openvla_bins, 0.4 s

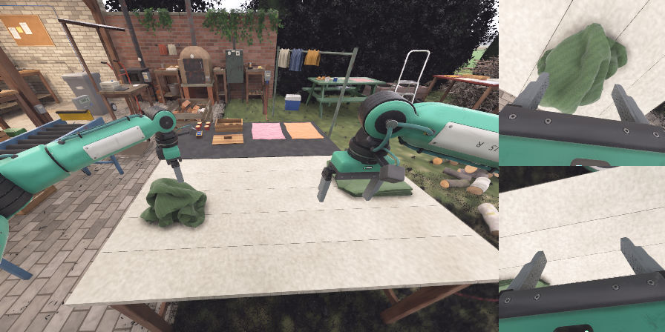R 242 75 424, 0 81 59, -100 2 -3, 110. L -276 22 642, 0 81 59, 48 52 -70, 93. Base. Head -2 36. Camera 595, 0 -81 -59

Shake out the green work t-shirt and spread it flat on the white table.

128 128 128 128 128 128 255 109 140 127 128 169 158 209 128 128 128 128 128
